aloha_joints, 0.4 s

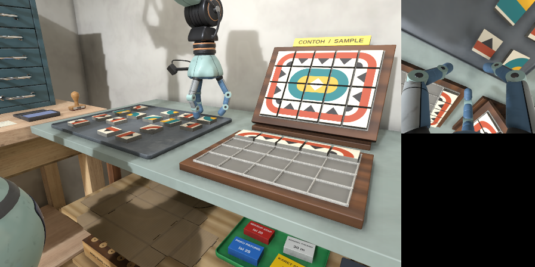R joints 11 31 95 -1 48 -7, 503 -107 70, -1 -3 -100, 100 -5 -1, 65, tips 0 -41 147, 35 20 147, -35 20 147. Torso joints 288. Base. Camera -68 -480 229, 78 54 -31, 56 -83 -1
[0.190, 0.533, 1.666, -0.011, 0.830, -0.131, 0.46, 0.000, -0.041, 0.147, 0.035, 0.020, 0.147, -0.035, 0.020, 0.147, 0.288, 0.000, 0.000, 0.000]

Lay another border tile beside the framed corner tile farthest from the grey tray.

[0.096, 0.567, 1.672, 0.022, 0.779, -0.065, 0.46, 0.000, -0.041, 0.147, 0.035, 0.021, 0.147, -0.035, 0.021, 0.147, 0.288, 0.000, 0.000, 0.000]
